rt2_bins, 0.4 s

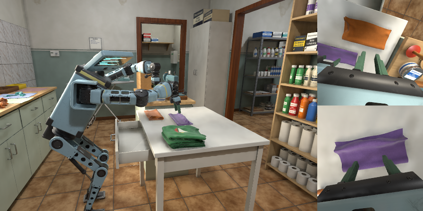R 722 -138 899, 23 0 -97, 0 -100 0, 70. L 580 52 1028, 1 -1 -100, -2 100 -1, 27. Base. Camera 243 -1445 1291, 23 94 -25, 97 -24 1

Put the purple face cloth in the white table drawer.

0 130 128 122 128 128 126 93 128 128 128 128 128 128 193 128 128 128
